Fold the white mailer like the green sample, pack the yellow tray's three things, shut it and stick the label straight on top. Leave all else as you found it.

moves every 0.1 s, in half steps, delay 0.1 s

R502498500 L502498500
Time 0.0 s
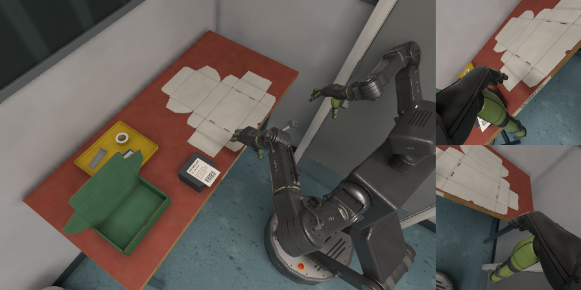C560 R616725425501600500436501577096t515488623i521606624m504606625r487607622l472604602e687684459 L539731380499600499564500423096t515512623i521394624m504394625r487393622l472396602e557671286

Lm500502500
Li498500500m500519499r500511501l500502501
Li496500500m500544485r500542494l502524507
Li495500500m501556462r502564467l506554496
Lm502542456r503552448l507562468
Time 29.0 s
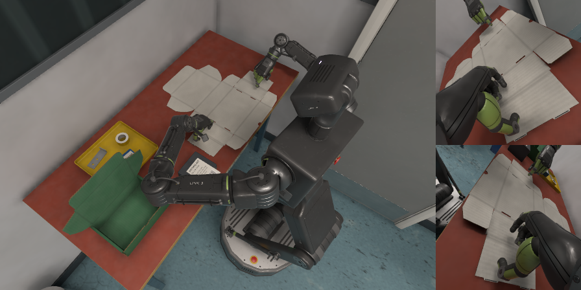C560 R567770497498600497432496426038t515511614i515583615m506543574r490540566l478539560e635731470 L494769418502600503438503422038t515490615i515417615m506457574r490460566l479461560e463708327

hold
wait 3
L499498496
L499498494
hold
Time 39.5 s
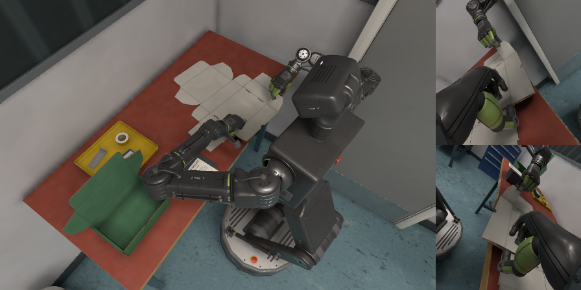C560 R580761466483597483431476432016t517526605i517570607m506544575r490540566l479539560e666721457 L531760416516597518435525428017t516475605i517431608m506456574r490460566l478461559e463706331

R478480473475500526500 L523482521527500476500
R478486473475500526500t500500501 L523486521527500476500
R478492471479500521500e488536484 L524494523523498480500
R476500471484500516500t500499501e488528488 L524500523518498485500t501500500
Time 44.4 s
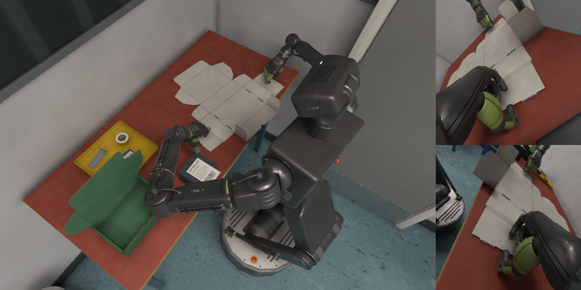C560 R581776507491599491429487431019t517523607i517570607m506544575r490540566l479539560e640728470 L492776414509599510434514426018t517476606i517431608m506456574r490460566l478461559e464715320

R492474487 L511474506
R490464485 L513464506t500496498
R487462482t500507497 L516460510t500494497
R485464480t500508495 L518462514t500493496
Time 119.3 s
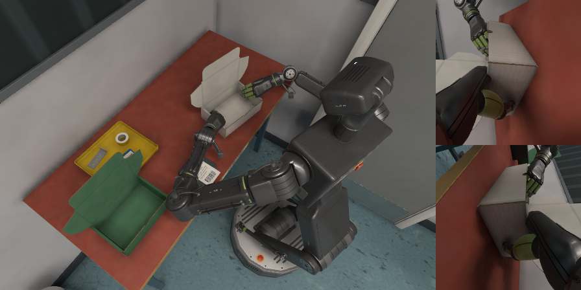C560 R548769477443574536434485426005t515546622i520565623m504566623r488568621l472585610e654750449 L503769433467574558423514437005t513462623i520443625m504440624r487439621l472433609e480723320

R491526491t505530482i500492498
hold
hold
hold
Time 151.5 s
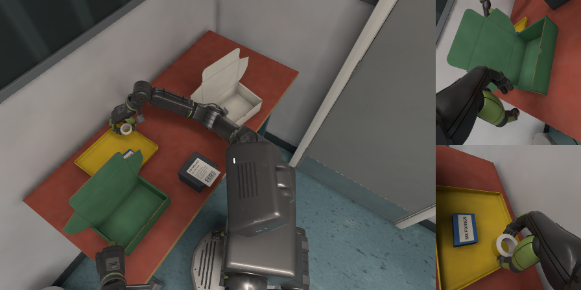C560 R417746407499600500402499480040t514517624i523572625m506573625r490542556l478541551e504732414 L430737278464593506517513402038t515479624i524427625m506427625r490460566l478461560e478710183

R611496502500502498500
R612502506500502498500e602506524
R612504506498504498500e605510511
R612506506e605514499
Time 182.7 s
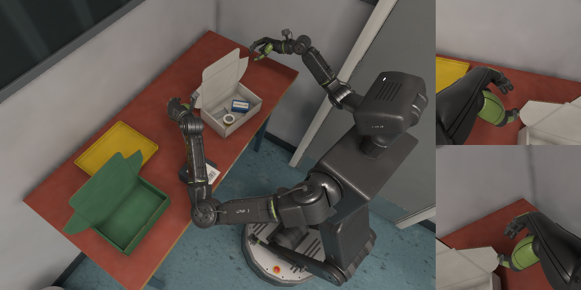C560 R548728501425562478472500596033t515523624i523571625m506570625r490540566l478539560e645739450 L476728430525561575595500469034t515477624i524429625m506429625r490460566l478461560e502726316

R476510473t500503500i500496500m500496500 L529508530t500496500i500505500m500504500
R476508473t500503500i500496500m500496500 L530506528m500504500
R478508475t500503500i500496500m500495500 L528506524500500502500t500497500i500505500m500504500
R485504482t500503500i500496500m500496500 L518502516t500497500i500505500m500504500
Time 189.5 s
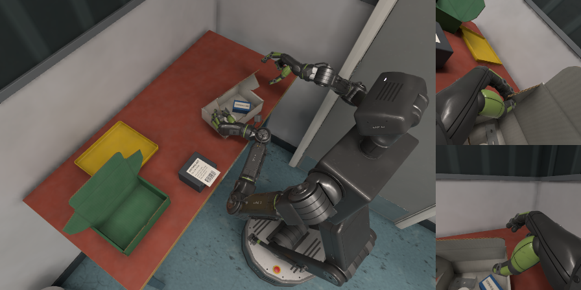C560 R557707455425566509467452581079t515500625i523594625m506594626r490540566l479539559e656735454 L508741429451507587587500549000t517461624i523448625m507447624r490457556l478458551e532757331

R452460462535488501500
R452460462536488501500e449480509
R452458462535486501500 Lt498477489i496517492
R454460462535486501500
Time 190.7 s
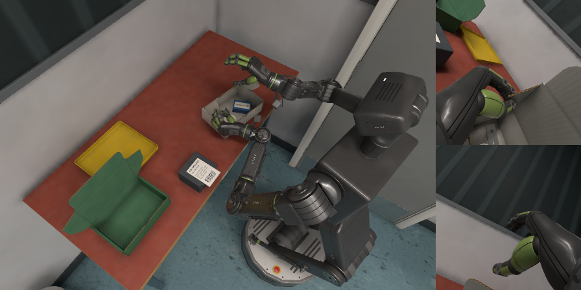C560 R519691434413540527464409518079t515500625i523594625m506594626r490540566l479539559e628730452 L508741429451507587587500549000t517461624i525449625m507447624r490457556l478458551e532757331

R472500486511494506500
hold
hold
hold
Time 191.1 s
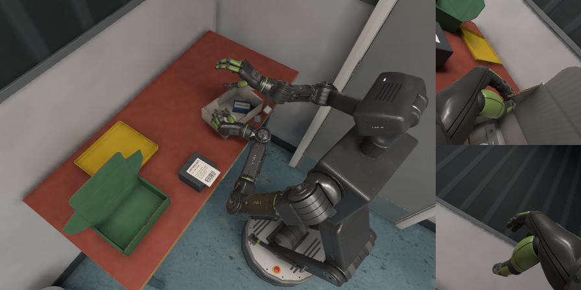C560 R512691431410534526467406509079t515500625i523594625m506594626r490540566l479539559e623732449 L509741429451507587587500549000t516461623i522448625m507447624r490457556l478458551e532757331

hold
hold
R502498502
hold
Lt497477489i497518491
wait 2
R504518499
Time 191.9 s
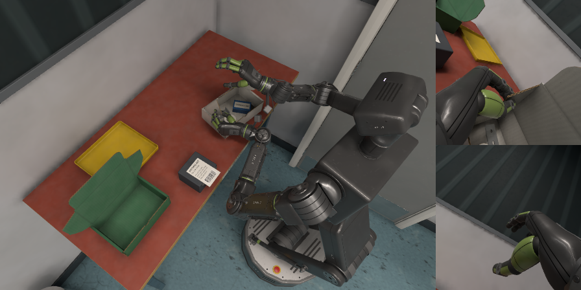C560 R512691431410534526467406510079t515500625i523594625m506594626r490540566l479539559e623732449 L509741429451507587587500549000t515461623i521448625m507447624r490457556l478458551e532757331

R506538501500502500500
R508542499
R509534495 L502504500
R512528488
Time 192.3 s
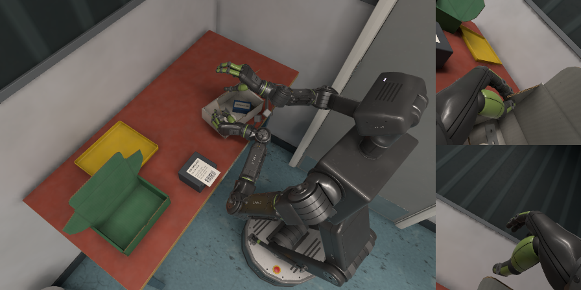C560 R513697431410535527467406510079t515500625i523594625m506594626r490540566l479539559e626737447 L509741429451507587587500549000t515461623i521448625m507447624r490457556l478458551e532757331

R514528486t500498499e515518492
R514530486t499496499
R510534488t499493499
R509536491t499490499
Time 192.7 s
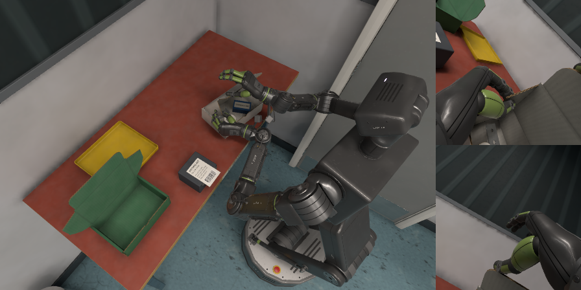C560 R517703428410534527467406510072t516507625i523594625m506594626r490540566l479539559e630743444 L509742429452507587587500549000t514461623i521449625m507447624r490457556l478458551e532757331

R505538493500502498500t498489499
R501536496496504488500t498489498
R494534501493508479500t498490498
R490528503492508473500t498490498 Lt500477490m499505498
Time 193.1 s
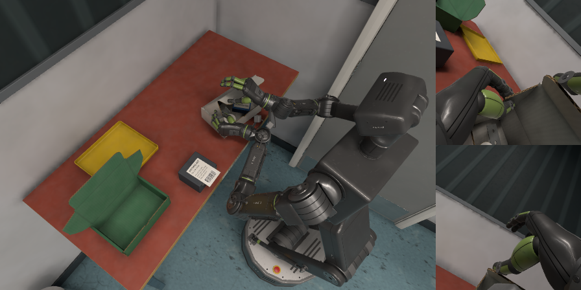C560 R518709426412538527464407512076t516503625i523594625m506594626r490540566l479539559e631745442 L509742429452507587587500549000t513461623i521449625m507448624r490457556l478458551e532757331

R486526504491510469500t498489498e470466516
R487522506489510467500
R487522508489510467500t497489498
R487522508487510469500
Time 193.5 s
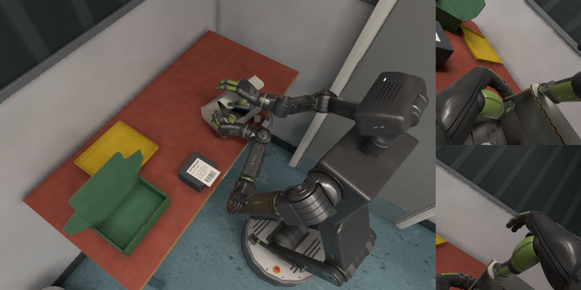C560 R515715428424557529447418521078t516501624i523594625m506594626r490540566l479539559e625739445 L509742429452507587587500549000t513461623i521449625m506448624r490457556l478458551e532757331

R487522510487512469500
R488524512487512469500
R488524512486512472500t498492499
R488524512486514472500t498494499
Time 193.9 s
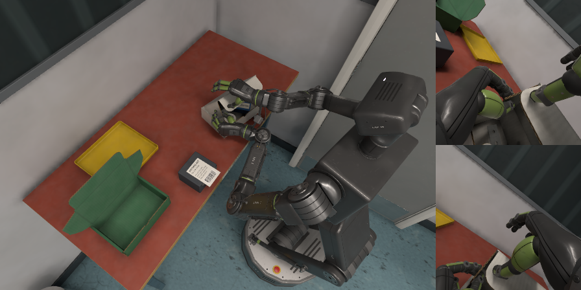C560 R512721430443577528431436535082t514497623i523594625m506594626r490540566l479539559e615733444 L509742429452507587587500549000t513461624i521449625m506448624r490457556l478458551e532757331

R490522512488514473500t499497499
R495514507491508483500t500501500
Rt501502500
Rt501504501
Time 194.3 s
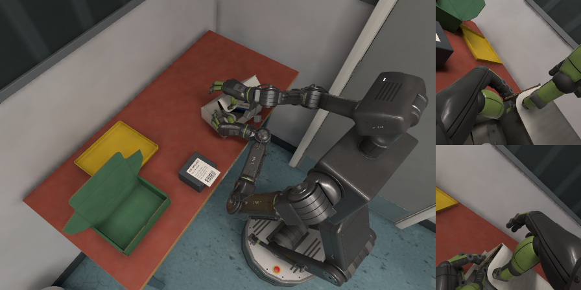C560 R511725432457587525426450545085t513494623i523594625m506594626r490540566l479539559e610730442 L508742429452507587587500549000t513461624i521449625m506448624r490457556l478458551e532757331

Rt501505500
Rt502506501 Lt501482492i499514493m500504498
Rt502506500 Lt500494498i500505498m500501499
Rt502506501 Lt500501500i499499500m500499500
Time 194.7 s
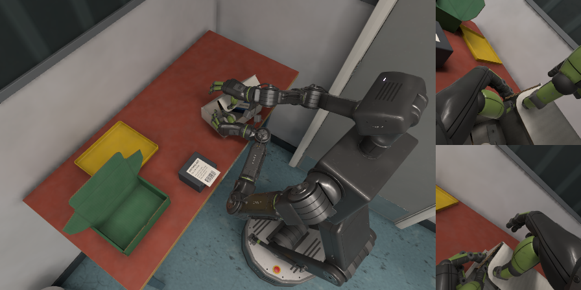C560 R511725432457587525426450545082t514497623i523594625m506594626r490540566l479539559e610730442 L508741429451507587587500549000t513461624i522449625m506448624r490457556l478458551e532757331

Rt502506501 Lt499503500i497496500m500496500
Rt502505501 Lt499504500i498495500m500495500
Rt502505501 Lt501517500i500483500m500483501r500502504l500502503
Lt501513500i501482500l500501503
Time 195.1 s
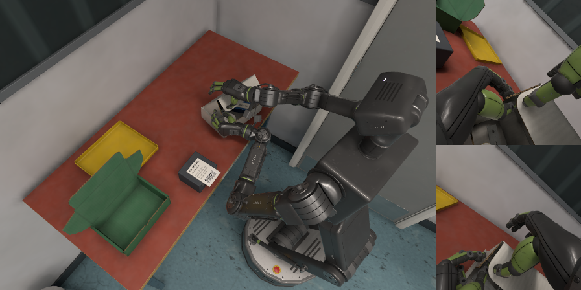C560 R511725432457587525426450545079t515500624i523594625m506594626r490540566l479539559e610730442 L509741429452507587587500549005t513465624i521445625m506444624r490457556l478458551e532757331

Lt502510500i502487500r500502507l501502506
Li502495500r500500504l501501503
Lr500500502l501502503
Rt501502500 Lr500500502l501501503
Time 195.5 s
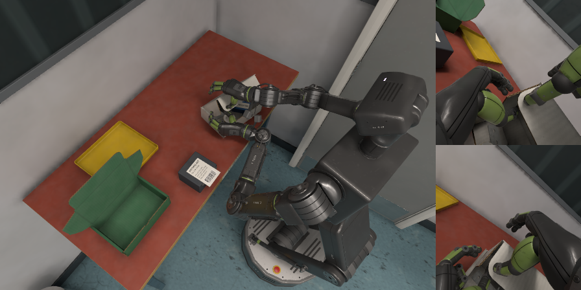C560 R511725432457587525426450545077t515502624i523594625m506594626r490540566l479539559e610730442 L509741429452507587587500548034t515478624i523429625m506429625r490459562l479461556e532757331

hold
Rt501501500 L503498495r500500502l500500502
L511500480500508500500r500500502e502510469
Rt501500501 L519504461496518499500e503516439
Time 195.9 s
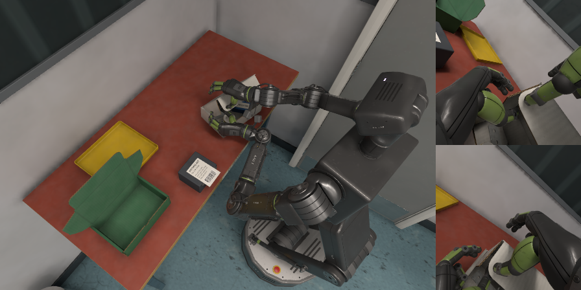C560 R511725432457587525426450545077t515502624i523594625m506594626r490540566l479539559e610730442 L509742428452507588588500548034t515478624i523429625m506429625r490459564l479461559e532757330

L513502450492526497500r500501501
L500498447490530497500
R500500500 L484494456485530496500
Rt500499500 L471490466479530495500
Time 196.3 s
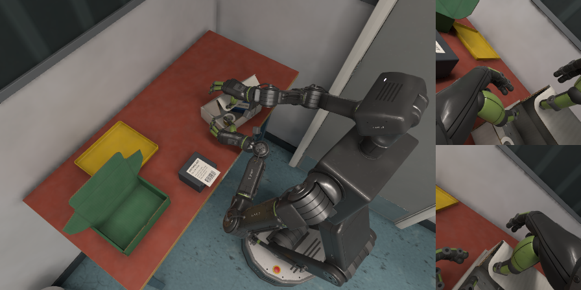C560 R511725432457587525426450545077t515502625i523594625m506594626r490540566l479539559e610730442 L510743417473516595596501527034t515478624i523429625m506429625r490460566l479461559e526755310

L466490475477530497500
Rt500499499 L463490481478530499500e437428440
L464488489478530503500e442426452
Rt500499499 L467490497479530507500e452430462
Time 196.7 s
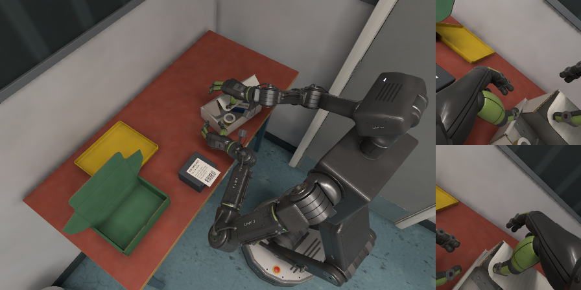C560 R511725432457587525426450545079t515500624i523594625m506594626r490540566l479539559e610730442 L503742413494533594600503505034t515478624i523429625m506429625r490460566l479461559e513741297

Rt500499500 L472492502479530509500
L475492508479530511500
L475492512480528513500
L476494516480528513500
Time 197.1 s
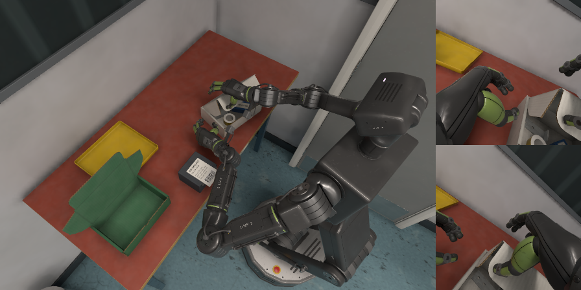C560 R511725432457587525426450545079t515500624i523594625m506594626r490540566l479539559e610730442 L497741414511548587598510482034t515478624i523429625m506429625r490460566l479461559e506729293

L478494515482530515500
L478494515482530515500
L478492517482528515500
L478492517480528515500
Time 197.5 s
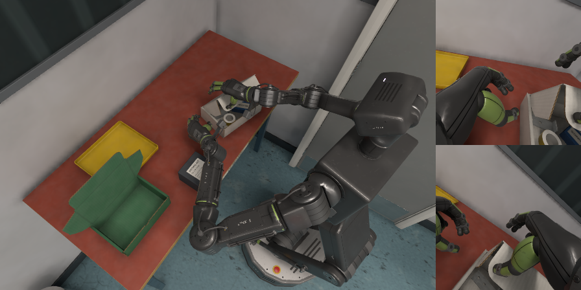C560 R511725432457587525426450545079t515500624i523594625m506594626r490540566l479539559e610730442 L493741417522559577591516462034t515478624i523429625m506429625r490460566l479461559e502721294

L481494519480528515500
R504500501500500500500 L481494519482528517500
R502504502495504495500 L483496521484530516500
R501506504490506487500e484484498 L485498522484530518500
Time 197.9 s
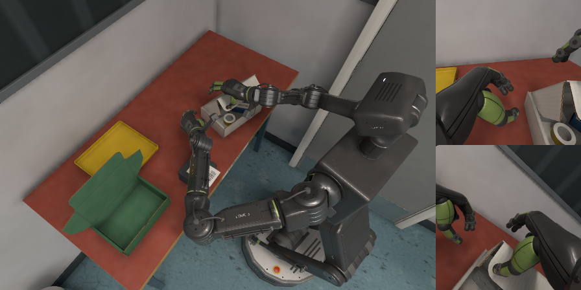C560 R511725432458587525425451545079t515500624i523594625m506594626r490540566l479539559e610730442 L488741421529572563579519442034t515478624i523429625m506429625r490460566l479461559e497710299

R499508506488508486500 L485500524489530520500
R501508506488508486500 L488502526491530522500e492466540
R501510506488508486500 L490504528493528523500
R501508506488508486500 L494506529498528525500
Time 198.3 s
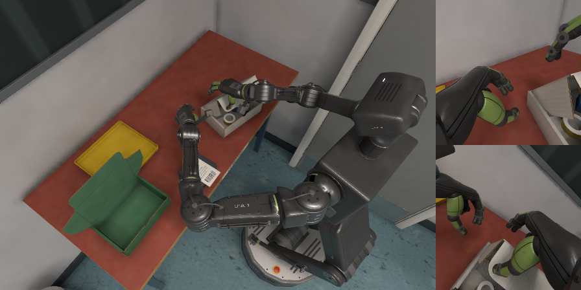C560 R511727433469593519424464553079t515500624i523594625m506594626r490540566l479539559e606727441 L484742425531581550561523424034t515478624i523429625m506429625r490460566l479461559e495702307

R503508506488508486500 L496510531499528524500
R503508506490508485500 L496510531501528524500
R503510506490508485500 L498512531502530526500
R501510506488508486500t499500501 L498512531502530526500
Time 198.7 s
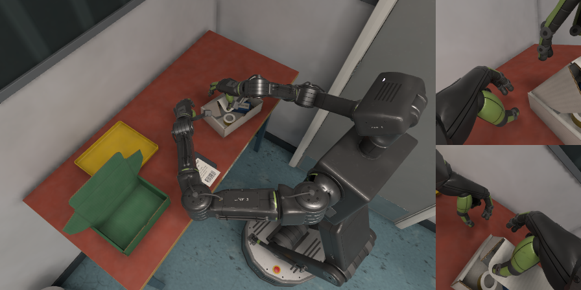C560 R511729434481598512424478561080t516499624i523594625m506594626r490540566l479539559e602724439 L483745432526586544539532414034t515478624i523429625m506429625r490460566l479461559e495703315

R501510506488510486500 L498512531502528526500
R503512504488508486500e486476498 L498512531502528526500
R505510503490508485500t498502500e489468506 L500516530501530524500
R505508505490508485500e489464508 L502520530503530524500
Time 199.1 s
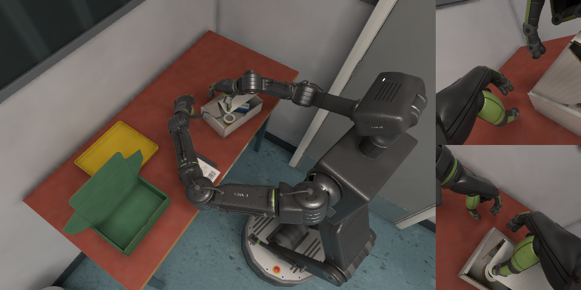C560 R511732434493600503426493567081t516498625i523594625m506594626r490540566l479539559e598720437 L481748439519590540513538408034t515478624i523429625m506429625r490460566l479461559e497710325

R503510506488508486500t498503500e489464506 L508532529505528523500
R505510505488508486500e490468503 L516542526505528523500
R505510503488508486500t498504500e490468501 L525550521507528519500
R505512503490508487500e492468503 L530554514506524515500
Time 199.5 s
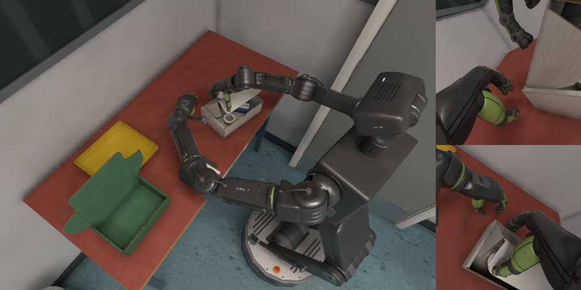C560 R512734435507600493431510572081t515498624i523594625m506594626r490540566l479539559e595711439 L484757445513591540484541410034t515478624i523429625m506429625r490460566l479461559e503718337

R505520503e503484508 L529540504503514510500
R507528503502502502500t499504500e509506509 L523520495503506506500
R508534501 L515506492
R508536501505500505500t499505500
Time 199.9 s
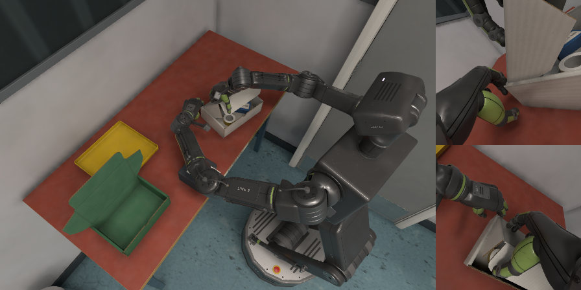C560 R513740435509599491434512574082t515498624i523594625m506594626r490540566l479539559e597710440 L488764445511590541475543413034t515478624i523429625m506429625r490460566l479461559e504722337

R506532501507500507500t499506501
R508530499509500509500t499507501
R510528497512500510500i500499500 Li501501500
R510528497514498512500t499508501i500498501m500497500
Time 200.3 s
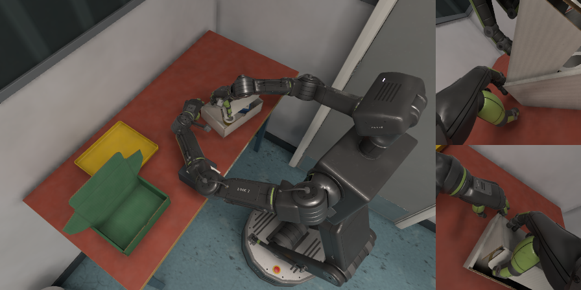C560 R513744435503600497433504575083t515497624i524595625m506596625r490540566l479539559e599714441 L488764445511591541476543413034t515478624i523428625m506429625r490460566l479461559e504722337

R508526499514498512500t499509501
R506526499512500510500t498509501m500496500
R510524497512500510500t498509501
R511522492512500512500
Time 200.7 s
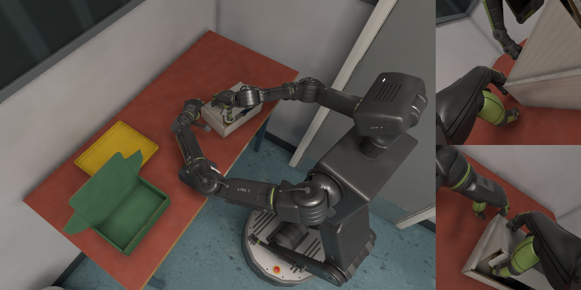C560 R514748435494600507433490574081t515499624i524594626m506595625r490540566l479539559e602719442 L488764445511591541476542413034t515478624i524428625m506429625r490460566l479461559e505722337

R509516495507500507500t498508501
Rt498508501i500497500
Rm500495501
Rt499505501i500499500m500497501
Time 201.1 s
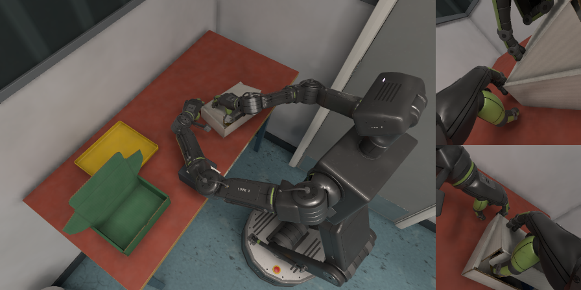C560 R514750434489599513434483573080t515500625i524595625m506596625r490540566l479539559e604722443 L488764445511591541476543413034t515478624i524429625m506429625r490460566l479461559e505722337

Rt500507501i500498501m500496501r500500499
Rt500506500m500496500r500500498l500500499
Rt500502500i500499500m500499500r500500499
R504506501t500499500i500501500m500501500r500500501l500500501
Rt500497500i500503499m500503500l500500501
Rt499496500i500505500m500505500
